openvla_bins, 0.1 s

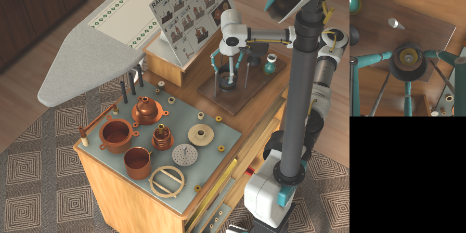R 225 -183 1984, 5 57 82, -82 49 -30, 79, tips 0 -45 199, 40 23 199, -40 23 199. Base. Camera 1615, -4 -58 -81

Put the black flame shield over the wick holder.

128 129 129 128 128 128 93 128 128 128 128 128 128 128 128 128 128 128 128
